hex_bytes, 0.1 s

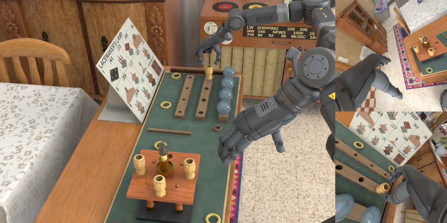R 130 876 1469, 0 100 0, -98 0 22, 44, tips 15 17 124, 24 76 125, 6 77 125, -10 41 66, -22 39 60. L 141 561 582, 0 100 0, 100 0 4, 96, tips 15 12 123, 21 -106 124, 4 -106 125, -13 -107 122, -28 -104 102. Base. Camera 994, -4 61 79, 100 6 0

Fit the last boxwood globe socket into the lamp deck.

8017FE82880080080089D800800800800800800800800800800800800800800800800800800800800800000800800800800800800800800800800800800800800800800800800
